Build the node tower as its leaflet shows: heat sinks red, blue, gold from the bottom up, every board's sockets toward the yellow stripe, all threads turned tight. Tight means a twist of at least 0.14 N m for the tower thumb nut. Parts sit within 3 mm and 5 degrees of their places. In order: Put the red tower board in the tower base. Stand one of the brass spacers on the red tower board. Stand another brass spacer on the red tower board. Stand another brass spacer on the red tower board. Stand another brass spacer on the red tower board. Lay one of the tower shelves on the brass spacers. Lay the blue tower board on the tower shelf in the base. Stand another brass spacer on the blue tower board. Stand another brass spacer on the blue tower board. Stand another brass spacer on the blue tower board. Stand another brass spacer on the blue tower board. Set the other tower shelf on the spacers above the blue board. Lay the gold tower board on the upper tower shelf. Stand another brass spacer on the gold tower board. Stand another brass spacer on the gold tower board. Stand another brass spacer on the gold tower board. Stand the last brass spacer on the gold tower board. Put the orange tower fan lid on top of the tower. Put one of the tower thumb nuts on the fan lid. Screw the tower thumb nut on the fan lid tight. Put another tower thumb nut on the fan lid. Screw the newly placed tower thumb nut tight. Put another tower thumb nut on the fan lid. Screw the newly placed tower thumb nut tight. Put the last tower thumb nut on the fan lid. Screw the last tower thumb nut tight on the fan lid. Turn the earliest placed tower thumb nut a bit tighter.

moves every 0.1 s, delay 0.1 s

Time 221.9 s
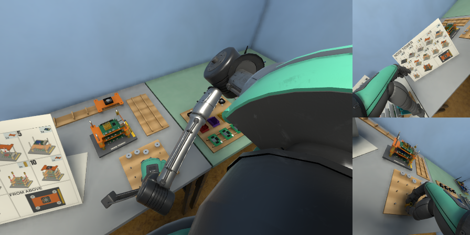C548 R483639305499600505480495598004t515538624i524555625m506557625r490540565l478539559e534555340 L370568227500600500530500405096t515512623i521394624m504394625r487393622l472396602e420516132 E454546

Rt501506499i499496499m500497499r500500497l501501497
Rr500500497
Rr500501498l500501498
hold
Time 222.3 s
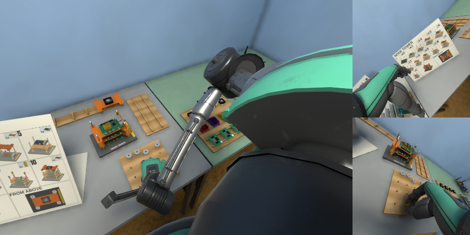C548 R483639305499600505480495598003t515538625i524555626m506557625r490540561l479540555e534556340 L370568227500600500530500405096t515512623i521394624m504394625r487393622l472396602e420516132 E454546

Rr499501498
R500499500
R500494500
R499488501
R496479507e504486504
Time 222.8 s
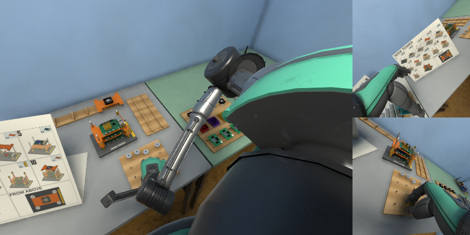C548 R483637305499600505480495598003t515538625i524555626m506557625r490541560l479540554e534555340 L370568227500600500530500405096t515512623i521394624m504394625r487393622l472396602e420516132 E454546

R492473515e507479506
R484473526500501500500e510477506
R478476535e510479504
R475477539500502500500e509480504
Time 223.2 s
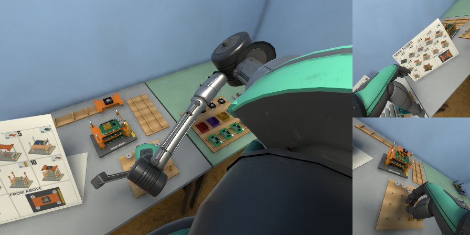C548 R477627313499600505480494598003t515538625i524555626m506557625r490541560l479540554e537548342 L370568227500600500530500405096t515512623i521394624m504394625r487393622l472396602e420516132 E454546

R476477540501502500500e506482503
R475477541e504483502
R475477540501501500500e502485502
R475477540500502500500e498487501
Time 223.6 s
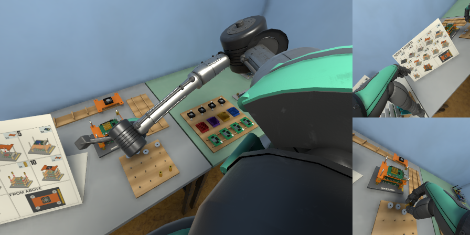C548 R467617331499600506482494598003t515538625i524555626m506557625r490541560l479540554e540540343 L370568227500600500530500405096t515512623i521394624m504394625r487393622l472396602e420516132 E454546

R476478539500502500500e497488501
R477478537e496488501
R481483531501501501500
R488494520
